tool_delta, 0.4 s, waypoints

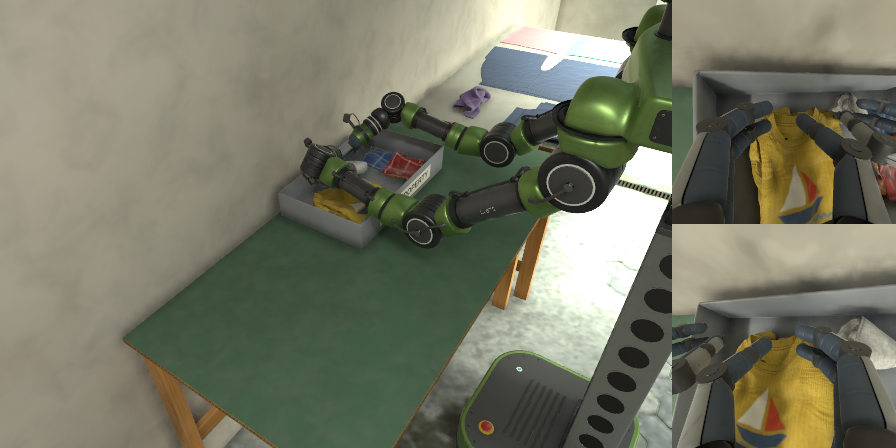R -29 873 1431, -65 75 13, 44 23 87, 26, tips 0 -22 145, 12 21 147, -12 21 147. L -94 869 1344, -30 75 59, 72 -23 65, 26, tips 0 22 145, 12 -21 147, -12 -21 147. Base. Camera 1004, -3 62 78, 100 4 0

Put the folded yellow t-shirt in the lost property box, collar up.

R455517559500500500501t500500500i500501500m500500500 L454484558500500500501t500500500i500499500m500500500 B500500500
